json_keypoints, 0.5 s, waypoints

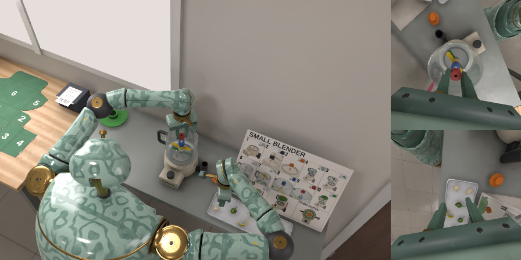R 383 -300 120, 1 0 -100, 93 38 0, 45. L 521 -57 216, 1 -2 -100, -69 72 -2, 24. Base. Camera -243 -409 1318, 58 22 -78, 42 -91 5
{"right": {"points": [382.5, -300.1, 239.9, 352.9, -312.8, 119.7, 413.4, -288.1, 120.0]}, "left": {"points": [520.1, -55.0, 335.8, 505.6, -40.9, 215.4, 536.2, -73.0, 216.2]}, "base": [0.0, 0.0, 0.000]}

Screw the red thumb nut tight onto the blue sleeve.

{"right": {"points": [382.1, -299.8, 239.9, 352.5, -312.6, 119.8, 413.0, -287.8, 120.1]}, "left": {"points": [520.4, -55.0, 311.6, 514.3, -49.9, 191.4, 528.1, -64.3, 191.7]}}
